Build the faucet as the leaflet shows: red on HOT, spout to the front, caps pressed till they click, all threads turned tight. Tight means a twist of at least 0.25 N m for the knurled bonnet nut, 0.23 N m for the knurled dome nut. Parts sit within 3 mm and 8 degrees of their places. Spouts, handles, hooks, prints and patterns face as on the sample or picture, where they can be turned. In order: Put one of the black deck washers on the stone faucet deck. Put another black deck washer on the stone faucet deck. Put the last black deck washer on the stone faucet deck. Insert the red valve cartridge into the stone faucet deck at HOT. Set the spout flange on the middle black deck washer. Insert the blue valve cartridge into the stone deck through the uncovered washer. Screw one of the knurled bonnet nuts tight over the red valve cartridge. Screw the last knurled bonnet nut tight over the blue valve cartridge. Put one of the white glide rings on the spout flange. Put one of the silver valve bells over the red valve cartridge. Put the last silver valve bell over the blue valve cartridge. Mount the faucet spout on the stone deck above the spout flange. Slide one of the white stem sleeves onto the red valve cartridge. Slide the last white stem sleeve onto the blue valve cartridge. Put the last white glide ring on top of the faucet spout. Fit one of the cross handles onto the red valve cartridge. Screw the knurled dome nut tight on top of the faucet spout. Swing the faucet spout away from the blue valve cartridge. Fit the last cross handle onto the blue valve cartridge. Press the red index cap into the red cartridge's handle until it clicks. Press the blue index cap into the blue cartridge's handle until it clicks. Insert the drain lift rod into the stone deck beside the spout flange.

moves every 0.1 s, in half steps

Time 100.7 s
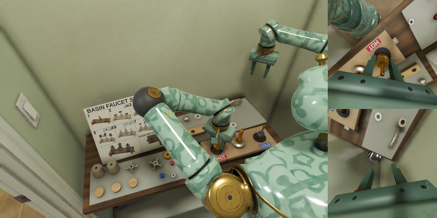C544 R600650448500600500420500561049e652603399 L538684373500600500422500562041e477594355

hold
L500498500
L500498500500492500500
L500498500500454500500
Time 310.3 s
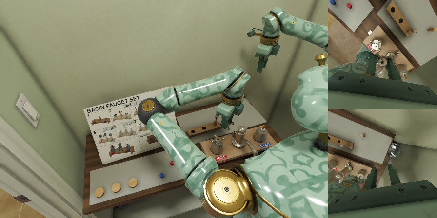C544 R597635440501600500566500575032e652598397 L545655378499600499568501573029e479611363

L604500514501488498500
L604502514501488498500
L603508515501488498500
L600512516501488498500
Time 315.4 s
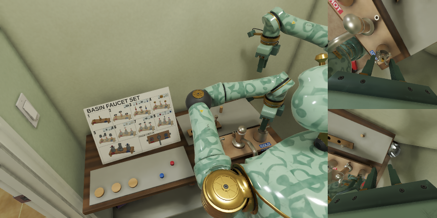C544 R598635440500600500566500575032e652598397 L588668386500600500555500584040e517620377

L456434496
L432446496
L413462496
L403476493
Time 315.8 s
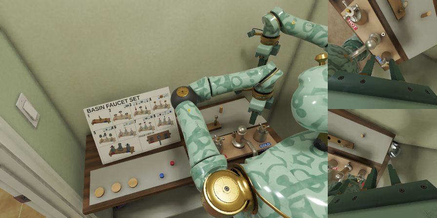C544 R597635440500600500566500575032e652598397 L572658385500600500555500584040e504612374

L397488490
L394496490500500500494
L393500489
L393500486
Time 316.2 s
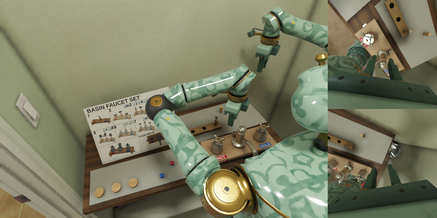C544 R597635440500600500566500575032e652599397 L550657383501600501554499584034e483612366

L394500482
L395504480
L401514480
L405528478
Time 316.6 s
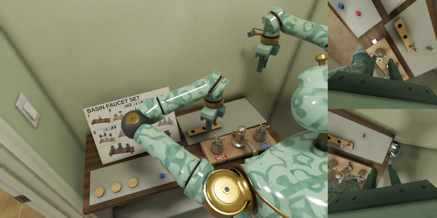C544 R597635440500600500566500575032e652598397 L528659379501600501554499584034e464613351

L412546476
L418556476
L418564476
L419564475
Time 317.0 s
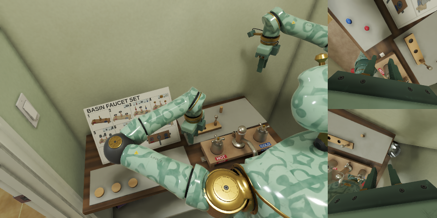C544 R597635440500600500566500575032e652599397 L510671374501600500555500584034e452620334

L420564473
L423564473
L426562473
L432556475
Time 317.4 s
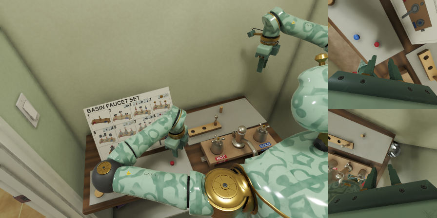C544 R597635440500600500566500575032e652599397 L494685368501600500555500584034e445627316

L449540482
L468526488
L485516493
L496512499
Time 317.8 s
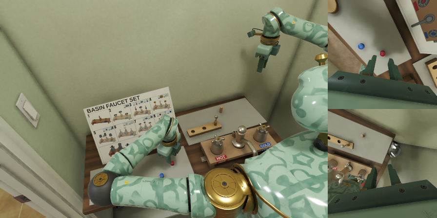C544 R597635440500600500566500575032e652598397 L487691366501600500555499584034e443629308

L500514500
L500516500
L500512500
L501508498
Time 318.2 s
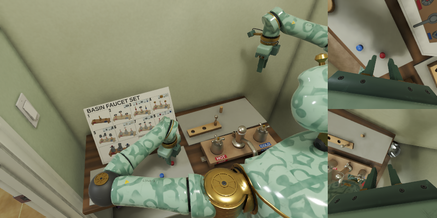C544 R597635440500600500566500575032e652598397 L487694366501600500554500584034e444630308

L501504498
L501502498
L500502500
hold
